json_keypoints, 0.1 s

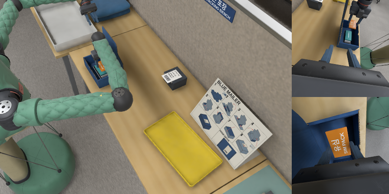R 661 40 124, -1 -1 -100, -100 -3 1, 56. L 738 326 237, 0 -79 -62, -100 -1 2, 44. Base. Camera 285 -1200 1421, 30 53 -79, 87 -49 1
{"right": {"points": [662.8, 40.6, 244.3, 699.0, 40.9, 123.8, 623.4, 38.9, 124.8]}, "left": {"points": [737.8, 421.0, 310.9, 705.6, 326.1, 237.5, 770.0, 326.9, 236.5]}, "base": [0.0, 0.0, 0.000]}

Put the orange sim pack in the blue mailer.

{"right": {"points": [662.2, 81.0, 221.2, 693.6, 81.8, 100.9, 628.4, 80.1, 101.6]}, "left": {"points": [737.8, 421.1, 310.9, 705.7, 326.2, 237.4, 770.1, 327.1, 236.3]}}
